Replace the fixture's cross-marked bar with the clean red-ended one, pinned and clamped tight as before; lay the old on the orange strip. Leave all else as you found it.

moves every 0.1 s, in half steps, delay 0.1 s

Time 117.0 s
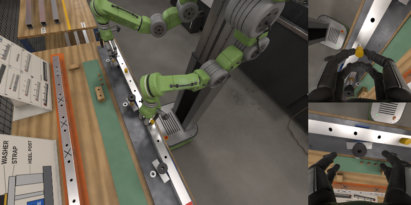C556 R440653451500600500555500417109t518437647i518562647m482562647r482438647e514611458 L505658333500600501434501425014t519514646i518484646m482495645r482505645e573611367

L503510500
L503510500
L502510499
L501510502
L501510502
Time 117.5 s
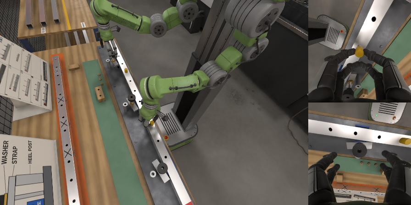C556 R440653451500600500555500417109t518437647i518562647m482562647r482438647e514611458 L505661333500600501434500425014t519514646i518484646m482495645r482505645e573612367

L503510500
L503510500
L503510500
L501510502
L500510500
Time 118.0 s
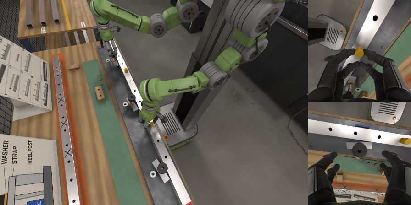C556 R440653451500600500555500417109t518437647i518562647m482562647r482438647e514611458 L505664333500600501434501425014t519514646i518484646m482495645r482505645e573614368

L502510499
L503508500
L503506500e500496500
hold
hold
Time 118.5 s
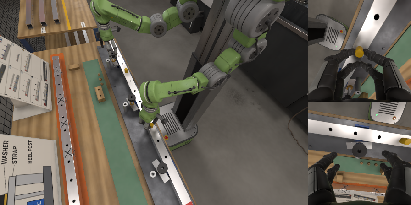C556 R440653451500600500555500417109t518437647i518562647m482562647r482438647e514610458 L505667333500600501434501425014t519514646i518484646m482495645r482505645e573614368

hold
Lt500489495i500516493m500514493r500486493
L501498502t500495498i500507497m500506497r500494497
Lt500501500i500499500m500499500r500501500
Lt500501500
Lt500502500i500499500m500499500r500501500
Lt500502500i500498500m500498500r500502500
